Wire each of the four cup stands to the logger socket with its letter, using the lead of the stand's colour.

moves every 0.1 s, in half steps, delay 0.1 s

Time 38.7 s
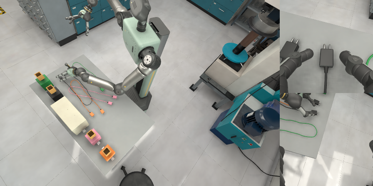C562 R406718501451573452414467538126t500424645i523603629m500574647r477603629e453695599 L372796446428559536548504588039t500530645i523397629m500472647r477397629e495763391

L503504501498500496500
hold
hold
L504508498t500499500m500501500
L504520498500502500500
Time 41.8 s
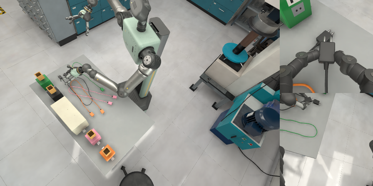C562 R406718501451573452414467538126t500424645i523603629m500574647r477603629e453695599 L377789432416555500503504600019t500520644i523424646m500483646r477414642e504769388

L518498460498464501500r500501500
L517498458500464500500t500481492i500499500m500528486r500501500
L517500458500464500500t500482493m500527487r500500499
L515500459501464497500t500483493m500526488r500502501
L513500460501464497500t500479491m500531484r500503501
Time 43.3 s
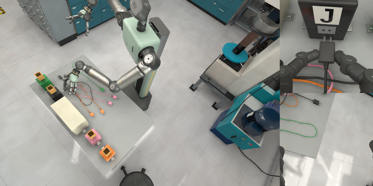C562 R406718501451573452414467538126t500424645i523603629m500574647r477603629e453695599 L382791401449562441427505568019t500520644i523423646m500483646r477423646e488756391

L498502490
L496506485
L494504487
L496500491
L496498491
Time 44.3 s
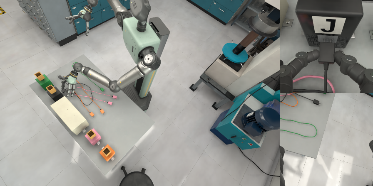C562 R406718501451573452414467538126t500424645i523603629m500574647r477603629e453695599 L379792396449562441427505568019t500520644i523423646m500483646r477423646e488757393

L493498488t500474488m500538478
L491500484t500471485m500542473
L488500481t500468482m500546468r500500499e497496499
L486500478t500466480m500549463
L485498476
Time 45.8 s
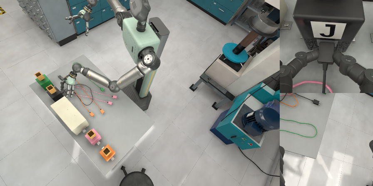C562 R405718500451573452414467538126t500424645i523603629m500574647r477603629e453695599 L377792395449562440427505568017t500518643i523423645m500483646r477422645e488756392

R502498499495508493500t500505500m500495500 L504496498t500490496m500516494r500500499
R502496499489514490500t500508500m500492500 Lt500500499m500500501
R504496498486518488500t500510500m500490500 L501498497t500501500m500499500r500499499
R504498498485524485500t500510500m500490500e497502499
R504500498477536477500t500509500m500489500 Lt500500499m500500499
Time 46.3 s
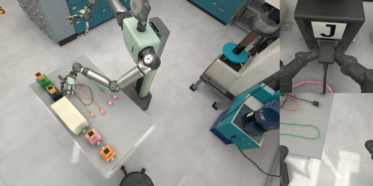C562 R405718501451573452416476548116t500432645i523603629m500565647r477603629e453695599 L377792395449562440427505568022t500520643i523423645m500481647r477423644e488756392

R504500498470544471500t500507499m500489499 L502498499t500503500i500497499m500497499r500497499
R502496499464552467500t500506499m500489499e495506498 L505498502t500504500m500496500e498498505
R504498498458562459500t500506500m500490500 L509496507t500504500m500496500e500498500
R504500500448576450500t500507500m500489500 L516488511499500503500i500492496r500493496
R504498498449576452500t500508500m500489500 L525468513497502503500t500502501i500487492r500488493
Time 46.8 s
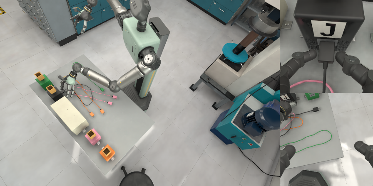C562 R405718501452573452444516581089t500443645i523603629m500549646r477603629e452695599 L378792396449562440427505568029t500524643i523420644m500477646r477420644e488756392

R504496498451574451500t500509500m500488500 L541452509497504503500t500504501i500486492m500496500r500487492
R504496498451574451500t500509500m500488500e494504496 L559442494494504507500t500504501i500487492r500486491e509490475
R504498498452574453500t500509500m500488500 L573442477493506509500t500504501i500491493r500489493e528462412
R503500501441588443500t500509500m500495500 L587442465493506509500i500493494r500492494e546448378
R506498498434596437500t500509500m500495500 L589446449493506509500r500496496
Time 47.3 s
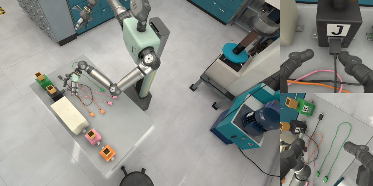C562 R405718501452573452523563574059t500455645i523603629m500531647r477603629e452696599 L392778395442555440430503571038t500528645i523402633m500473646r477400632e494747371

R506498498444584446500t500509500 L582454452496508506500r500498498
R503496501449576452500t500510500m500498500 L578454449496506506500
R500498500451574451500t500502499m500497499 L576458448497506503500
R502498499451574451500t500512497i500498501m500481494r500498501 L576458448499506503500
R504498498449574452500t500502499i500500499m500500501r500500499 L578458445501506502500
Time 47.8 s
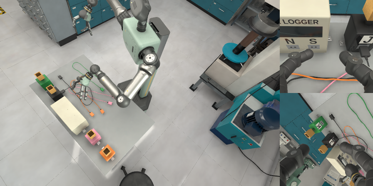C562 R405718501452573452585551492044t500465645i523602629m500527646r477602629e452696599 L413766381435551443435502576039t500529645i523402633m500473646r477398629e512736349

R504498498449574452500t500504500i500501499m500504501r500501499 L578458445502506499500
R504498500451574451500t500501501 L579460446503506497500
R504498500451574451500 L576460448505506496500
R502498499449574452500 L577458445505506496500
R502498499452570455500 L573460447505506496500
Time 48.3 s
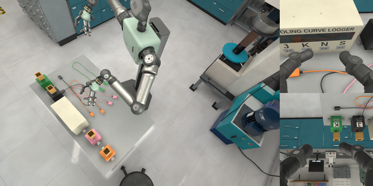C562 R406718500451573452564492424040t500470645i523603629m500527646r477603629e452696599 L434755367433554449440500580039t500529645i523402633m500473646r477398629e538743344

R503498501463556464500 L560466457503504497500
R503500501474538474500 L543476468501502497500e533520510
R502500499488518488500 L523488482e517516508
R502500499497506497500 Le503506503
R503498501 L502500499500498500500
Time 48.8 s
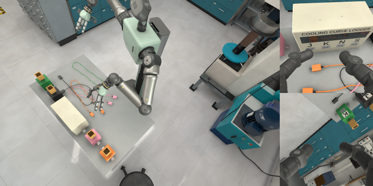C562 R406718500451573452527460412040t500470645i523603629m500528646r477603629e452696599 L446749358432557453443500582039t500529645i523402633m500473646r477398629e546749346

hold
R503498501
hold
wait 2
L501500502
hold
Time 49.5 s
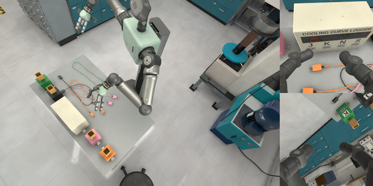C562 R405718500451573452526460412040t500470645i523603629m500528646r477603629e452696599 L446749358433557452442500582039t500529645i523402633m500473646r477398629e546748346

hold
hold
R504492500e499490498 L502492499e497496503
R504476500e499476498 L502476499e497482503
R502464499e499462498 L503464501e498468501
R502460499e499460498 L503460503e498462501
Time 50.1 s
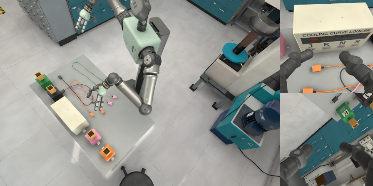C562 R406716500451573452526460412040t500470645i523603629m500528646r477603629e452694599 L446747358433557452442500582039t500529645i523402633m500473646r477398629e546746346

R503466501e499466498 L504466500e499470503
R503482501 L504482498e499486503
Le496498502
L501500502
hold
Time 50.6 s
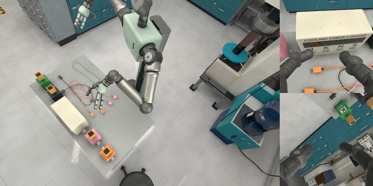C562 R405709500451573452526460412040t500470645i523603629m500528646r477603629e452688599 L446740358433557452442500582039t500529645i523402633m500473646r477398629e546740346

hold
R504498500
B500501503
B498502511
B497504521
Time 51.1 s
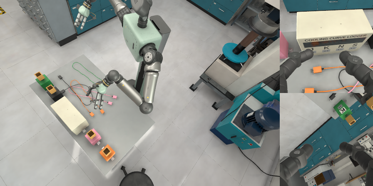C562 R405709499452573451528460413040t500470645i523603629m500528646r477603629e451688598 L448740357434557451441500581039t500529645i523402633m500473646r477398629e548740346

B495506530
B494507538
B493509546
B492510554
B490511560
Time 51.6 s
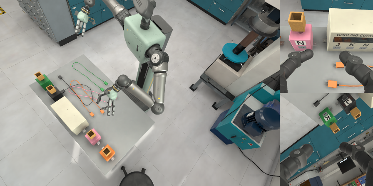C562 R409709475460573444541460418040t500470645i523603629m500528646r477603629e439688580 L474740342442557442429500570039t500529645i523402633m500473646r477398629e575740347

B489512566
B489513571
B488514575
B488514577
B487514579
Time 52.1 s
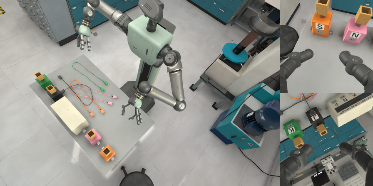C562 R423709441475573436560460430040t500470645i523603629m500528646r477603629e427688554 L517740327458557429414500551039t500529645i523402633m500473646r477398629e610740355

B487515580
B487515579
B487514579
B488513575
B489513571
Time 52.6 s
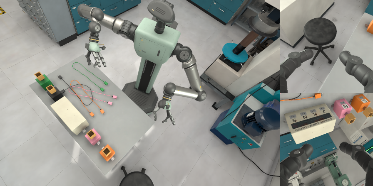C562 R454709402497573432579460454040t500470645i523603629m500528646r477603629e420688506 L580740326483557419402500520039t500529645i523402633m500473646r477398629e662740385

B490512566
B490511561
B491510555
B493509547
B494508538
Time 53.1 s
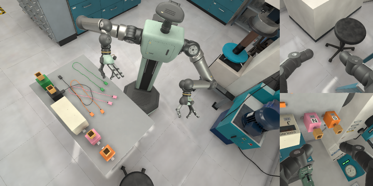C562 R481709382512573433588460473040t500470645i523603629m500528646r477603629e425687476 L621740336502557418400500498039t500529645i523402633m500473646r477398629e687740412

B495506530
B497504521
B499502513
hold
hold
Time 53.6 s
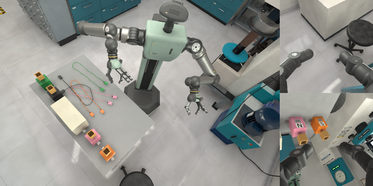C562 R490709377517573434589460479040t500470645i523603629m500528646r477603629e428687466 L633740341508557418400500491039t500529645i523402633m500473646r477398629e694740421

hold
hold
hold
hold
hold
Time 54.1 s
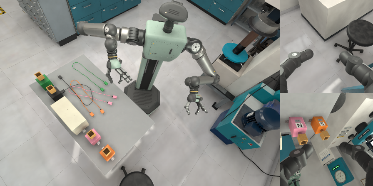C562 R490709377517573434589460479040t500470645i523603629m500528646r477603629e428688467 L633740341508557418400500491039t500529645i523402633m500473646r477398629e694740421

hold
R501500502
R499506498504506489500
R496518491509518470500
R487534480517530449500
R476554469526544428500
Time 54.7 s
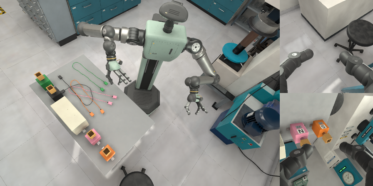C562 R489712375522573436580448469040t500470645i523603629m500528646r477603629e428690467 L633740341508557418400500491039t500529645i523402633m500473646r477398629e694740421

R463576464532558412500
R451596462537568404500e509590537
R439620465542574399500
R434638474543576403500
R436654488545576411500
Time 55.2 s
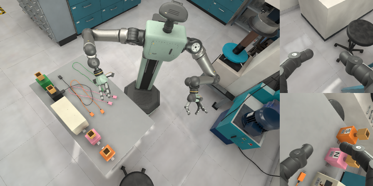C562 R477738364547564439487437423040t500470645i523603629m500528646r477603629e429711477 L633740341508557418400500491039t500529645i523402633m500473646r477398629e694740421

R444656502542570421500e530572544
R457640516536558437500e529558538
R470612522528546453500e526546530
R486570517517528473500e516528517
R495530509509512490500
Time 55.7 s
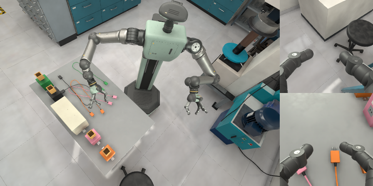C562 R464775366550556433422494437040t500470645i523603629m500528646r477603629e438730488 L633740341508557418400500491039t500529645i523402633m500473646r477398629e694740421

R499506503
R503498501500500500500
hold
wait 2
R503496503
R504494505
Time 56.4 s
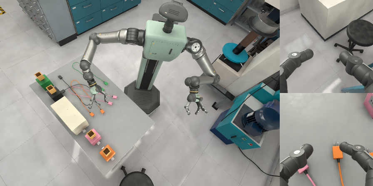C562 R464776366549556433421496438040t500470645i523603629m500528646r477603629e438730489 L633740341508557418400500491039t500529645i523402633m500473646r477398629e694740421

hold
hold
hold
R493524494495500498500
R486550487491500495500
R482566484497500499500
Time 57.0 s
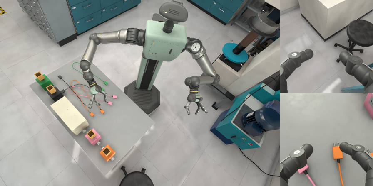C562 R463780365550554432421496438040t500470645i523603629m500528646r477603629e439732488 L633740341508557418400500491039t500529645i523402633m500473646r477398629e694740421

R481570482507502506500
R487558484513502510500
R491536489511502510500
R497516497508502508500
hold
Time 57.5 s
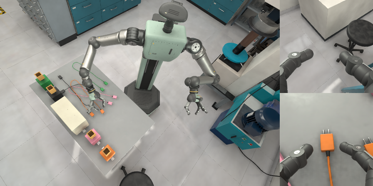C562 R459794360547560435421496439040t500470645i523603629m500528646r477603629e437733480 L633740341508557418400500491039t500529645i523402633m500473646r477398629e694740421

R501498502
R501498502
R502498499500498500500t500501500m500499500
R508500492500496500500t500504499i500498501m500494499r500498501
R513506486500496500500t500501500i500499500m500499500r500499500
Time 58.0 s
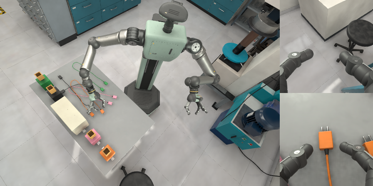C562 R459795360546561436421496439040t500470645i523603629m500528646r477603629e437732479 L633740341508557418400500491039t500529645i523402633m500473646r477398629e694740421

R512514488500496500500t500505499i500499501m500494499r500499501e499502478
R507520495t500499501i500501499m500502501r500501499
R503516501r500501499
R502512506r500499501
R502508506t500499500r500498502
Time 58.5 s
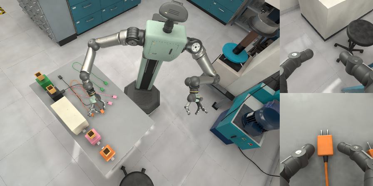C562 R461798357548561437423495437035t500472645i523602629m500525646r477605627e437733475 L633740341508557418400500491039t500529645i523402633m500473646r477398629e694740421

Rr500498502
Rr500498503
hold
Rr500497503
Rt500502500m500497500r500498502
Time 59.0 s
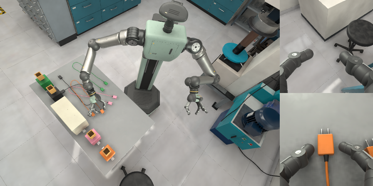C562 R461799357548561437423496437037t500472645i523602629m500526647r477603628e437734475 L633740341508557418400500491039t500529645i523402633m500473646r477398629e694740421

R502502504t500506500m500493500
R502500504t500509500m500490500r500501499
Rm500496500
Rt500508498i500500501m500488496r500499500
Rt500520492i500498502m500470485r500497502
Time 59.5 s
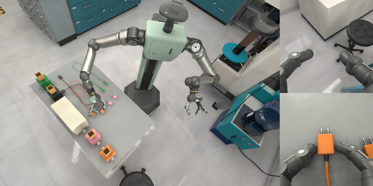C562 R461799357548561437423496437023t500478645i523602629m500519647r477602630e437734475 L633740341508557418400500491039t500529645i523402633m500473646r477398629e694740421

Rt500531483i500494505m500454469r500495504
Rt500535479i500494505m500451463r500494505
Rt500535479i500494505m500452464r500493505
Rt500534480i500494505r500493505
Ri500493505r500493505
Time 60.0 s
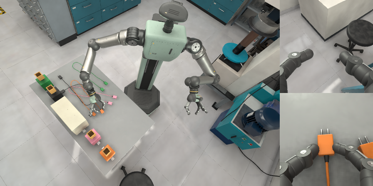C562 R461799357547561437423495437018t500481643i523597634m500516645r477597634e437734475 L633740341508557418400500491039t500529645i523402633m500473646r477398629e694740421

Ri500493504
Ri500493504r500496503
Ri500493504r500496503
R504482505501504497500i500493504
R503458503498510496500i500493504
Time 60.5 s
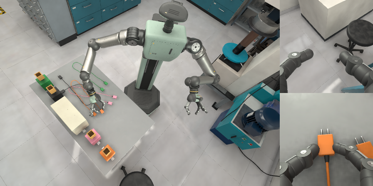C562 R460799357547561437423494437018t500481643i523587640m500516645r477593637e437734475 L633740341508557418400500491039t500529645i523402633m500473646r477398629e694740421

R501438502496520495500t500533482i500493503m500452466r500498501
R500430504494528496500t500528486i500493503m500458473r500498501
R495428509494532496500t500522490i500493503m500465480r500497502
R490428511494534496500t500517494i500493503m500472487
R480434513492536497500t500516494i500497501m500474488r500502498
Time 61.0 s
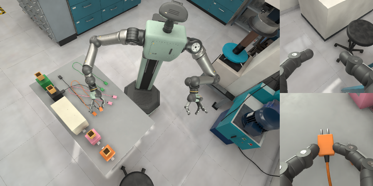C562 R459782358533557425410495457018t500481643i523576646m500517646r477584643e441735489 L633740341508557418400500491039t500529645i523402633m500473646r477398629e694740421

R470438517493536499500t500516494i500501500r500503498
R462448523496534500500i500503499r500503498
R455458526496534500500i500503499r500505497
R449470528497534499500i500502499e521510533
R443480529498534501500e519508529
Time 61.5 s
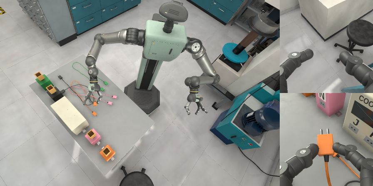C562 R450768363509554416401495486019t500480644i523576646m500517646r477584643e446739498 L633740341508557418400500491039t500529645i523402633m500473646r477398629e694740421

R441492530498536501500e521512524
R441500530500536500500m500475489e519514520
R443506529503534501500e516512513
R442512527503534501500e514512507
R441520525504536498500e512514502
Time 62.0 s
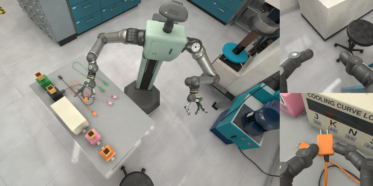C562 R433767370481554418402495519019t500480644i523577645m500517646r477588641e451742505 L633740341508557418400500491039t500529645i523402633m500473646r477398629e694740421

R446528521504536498500e508516494
R452536514504536500500e512524486
R456546510506536499500e528550473
R467552503507534497500t500520492i500501500m500470485e545572459
R477558497507532495500t500521491i500500499m500468483e544564455
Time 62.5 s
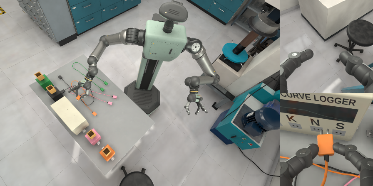C562 R416778375454558433416495554019t500480644i523577645m500517646r477588641e459754500 L633740341508557418400500491039t500529645i523402633m500473646r477398629e694740421

R486552493505526496500t500517493i500499500m500474487
R492544492504520498500t500520492m500470485
R497526497502512499500t500521491m500468483
R500508500t500516494m500474488
hold
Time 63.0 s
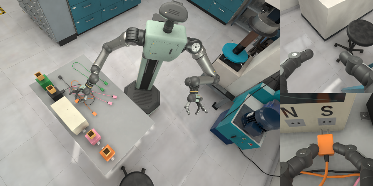C562 R412789373444562444427496568019t500480644i523577645m500517646r477588641e462759494 L633740341508557418400500491039t500529645i523402633m500473646r477398629e694740421

Ri500501500
hold
hold
R490502498
R482506494
R486504493
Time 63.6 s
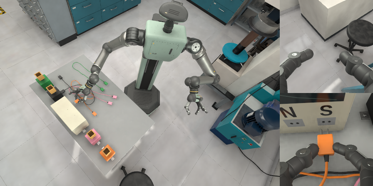C562 R411790372444562444427496568019t500480644i523578645m500517646r477588641e461759493 L633740341508557418400500491039t500529645i523402633m500473646r477398629e694740421

R491500495
R493496494
R492496492
R492498491
R492498491
